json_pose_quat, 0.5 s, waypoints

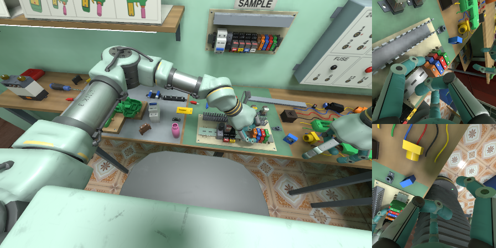R 325 -402 80, 0 0 -100, -100 1 0, 78, tips 0 25 106, 50 29 147, -50 29 147. L 394 -223 43, -4 -72 -70, 6 -70 71, 45, tips 0 -27 106, 29 -12 149, -30 -13 150. Base. Head 7 55. Camera 97 6 471, 57 7 -82, 12 -99 0
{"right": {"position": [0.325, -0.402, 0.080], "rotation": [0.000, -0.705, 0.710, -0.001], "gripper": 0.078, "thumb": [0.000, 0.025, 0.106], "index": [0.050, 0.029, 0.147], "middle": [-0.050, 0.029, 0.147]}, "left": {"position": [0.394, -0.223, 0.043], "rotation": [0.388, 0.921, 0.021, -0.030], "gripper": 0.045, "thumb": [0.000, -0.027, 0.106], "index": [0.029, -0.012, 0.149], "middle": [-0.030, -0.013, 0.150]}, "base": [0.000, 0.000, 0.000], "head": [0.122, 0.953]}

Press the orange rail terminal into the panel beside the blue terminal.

{"right": {"position": [0.325, -0.401, 0.080], "rotation": [0.000, -0.704, 0.711, 0.000], "thumb": [0.000, 0.026, 0.105], "index": [0.050, 0.028, 0.147]}, "left": {"position": [0.392, -0.224, 0.040], "rotation": [0.389, 0.921, 0.008, 0.001], "gripper": 0.030, "index": [0.013, -0.011, 0.146], "middle": [-0.014, -0.011, 0.146]}}
